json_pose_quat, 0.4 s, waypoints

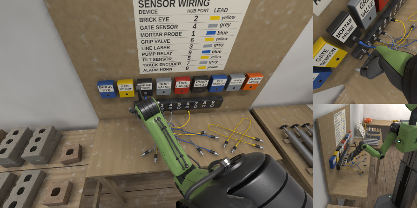R 562 -215 1026, 69 44 -57, 7 -83 -55, 3, tips 17 35 124, 16 59 126, 6 45 63, -10 43 56. Base. Head -34 46. Camera 117 -46 1554, 58 -39 -72, -56 -83 0
{"arm": {"position": [0.562, -0.215, 1.026], "rotation": [0.279, -0.884, 0.074, -0.368], "gripper": 0.003, "thumb": [0.017, 0.035, 0.124], "index": [0.016, 0.059, 0.126], "middle": [0.006, 0.045, 0.063], "ring": [-0.010, 0.043, 0.056]}, "base": [0.000, 0.000, 0.000], "head": [-0.599, 0.800]}

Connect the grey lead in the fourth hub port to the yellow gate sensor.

{"arm": {"position": [0.575, -0.211, 1.045], "rotation": [0.319, -0.841, 0.199, -0.390], "gripper": 0.000, "thumb": [0.017, 0.050, 0.119], "index": [0.019, 0.044, 0.119]}}
